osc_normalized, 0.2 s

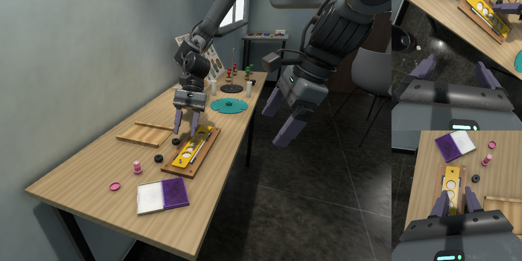R 467 -112 75, 52 32 -79, 67 -72 15, 40. L 390 132 169, 14 -33 -94, -65 -75 16, 94. Base. Camera 787 350 408, -53 -68 -51, -77 63 -4

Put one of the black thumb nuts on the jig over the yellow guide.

[0.097, -0.019, -0.016, -0.223, 0.067, 0.222, 0.14, -0.126, 0.092, -0.008, 0.000, 0.000, 0.000, -1.00, 0.000, 0.000, 0.000]
